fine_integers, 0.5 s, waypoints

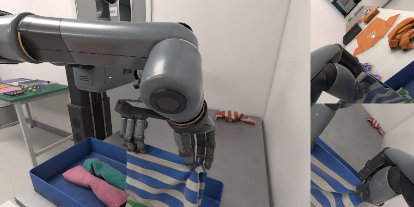R 584 -336 1025, 14 1 -99, -1 100 0, 0, tips 16 43 122, 25 59 124, 6 59 124, -13 54 121. L 442 -341 1029, 7 -24 -97, 2 97 -24, 1, tips 18 -41 122, 25 -58 124, 6 -58 124, -13 -55 121. Base. Camera 658 -636 1260, -45 83 -32, 88 48 0
58400,-33614,102501,-178,30055,85,0,1620,4260,12158,2458,5882,12397,560,5859,12421,-1318,5396,12129,44172,-34125,102855,132,30443,-3686,66,1782,-4108,12151,2451,-5804,12376,560,-5845,12414,-1328,-5512,12145,0,0,0

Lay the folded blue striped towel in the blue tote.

58527,-39102,97676,-183,30051,36,0,1920,5632,11611,2369,4798,11997,560,5318,12184,-1327,5391,12114,44088,-39659,98032,251,30265,-4308,0,1867,-5480,11606,2350,-4884,12050,560,-5426,12151,-1338,-5508,12085,1,0,-5
